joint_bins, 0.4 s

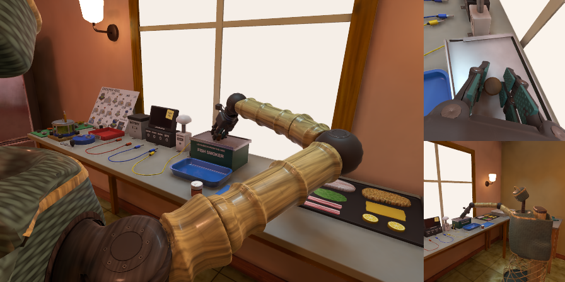R joints 111 53 78 92 99 52 6, 919 -269 999, 56 37 -74, 54 -84 0, 30. Torso joints 465. Camera -241 -377 1335, 95 11 -31, 13 -99 3

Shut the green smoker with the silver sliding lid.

127 127 128 125 130 128 125 55 128
